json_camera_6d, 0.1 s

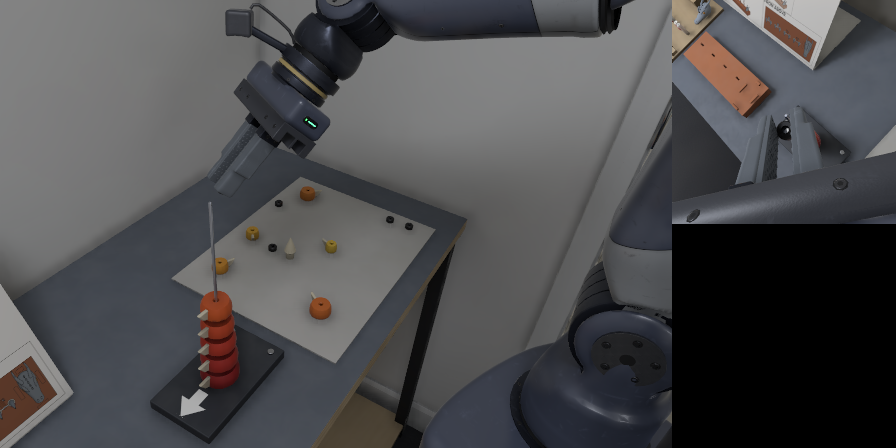R -118 -49 600, -64 75 17, -46 -55 69, 14. Base. Camera 661, 8 -80 -60
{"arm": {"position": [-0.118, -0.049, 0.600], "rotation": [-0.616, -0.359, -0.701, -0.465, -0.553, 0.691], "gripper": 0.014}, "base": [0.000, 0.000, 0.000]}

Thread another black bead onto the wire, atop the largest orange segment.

{"arm": {"position": [-0.127, -0.045, 0.597], "rotation": [-0.616, -0.359, -0.701, -0.465, -0.553, 0.691], "gripper": 0.000}, "base": [0.000, 0.000, 0.000]}
